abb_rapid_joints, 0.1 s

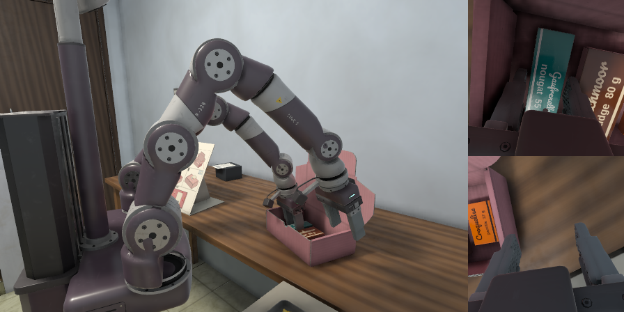R joints 10 16 5 111 9 26 -17, 496 -248 137, 37 1 -93, 1 -100 0, 63. L joints -24 42 6 90 -12 30 34, 530 8 20, 24 1 -97, 1 -100 0, 43. Torso joints 592. Base. Camera 20 -713 446, 37 91 -20, 92 -38 -3
T_ROB_R: MoveAbsJ [9.6,16.2,4.9,111.3,8.8,26.5,-17.3], vmax, fine, tool0;
T_ROB_R: g_MoveTo 62.9;
T_ROB_L: MoveAbsJ [-23.6,41.5,6.1,90.2,-11.6,30.1,33.7], vmax, fine, tool0;
T_ROB_L: g_MoveTo 42.7;
Set_torso [591.9];
Set_base [0.0,0.0,0.0];

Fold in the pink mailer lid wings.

T_ROB_R: MoveAbsJ [9.0,17.2,3.8,108.4,11.1,29.4,-22.7], vmax, fine, tool0;
T_ROB_R: g_MoveTo 68.6;
T_ROB_L: MoveAbsJ [-23.6,39.1,4.8,90.4,-10.5,33.6,32.4], vmax, fine, tool0;
Set_base [0.0,0.1,0.0];
